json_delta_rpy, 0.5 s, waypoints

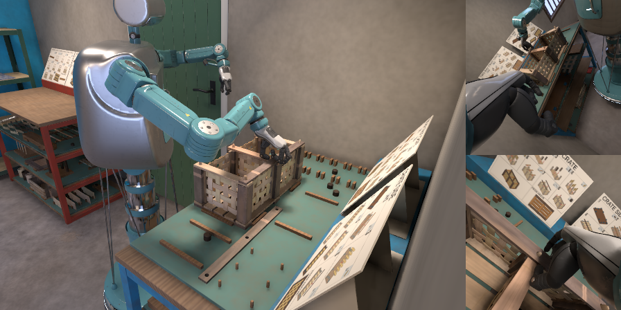R 516 -230 177, 2 8 -100, 74 -67 -4, 22, tips 17 21 107, 17 72 108, 6 43 70. L 401 351 280, 0 0 -100, -24 97 0, 25, tips 17 -19 107, 17 -75 107, 6 -43 74. Base. Camera 239 -1161 655, 12 90 -43, 99 -13 2

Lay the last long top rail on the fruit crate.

{"right": {"position": {"x": 0.2, "y": -21.7, "z": 128.6}, "rotation": {"roll": -0.6, "pitch": -1.4, "yaw": 32.4}, "grip": 0.27, "thumb": {"thumb_x": -0.7, "thumb_y": -2.2, "thumb_z": -0.8}, "index": {"index_x": -1.0, "index_y": 2.9, "index_z": -1.0}, "middle": {"middle_x": 0.0, "middle_y": 0.0, "middle_z": 4.0}}, "left": {"position": {"x": 0.0, "y": 0.1, "z": 0.0}, "thumb": {"thumb_x": -0.1, "thumb_y": 0.2, "thumb_z": 0.0}, "index": {"index_x": 0.0, "index_y": -0.1, "index_z": -0.1}, "middle": {"middle_x": 0.0, "middle_y": 0.1, "middle_z": -0.6}}}
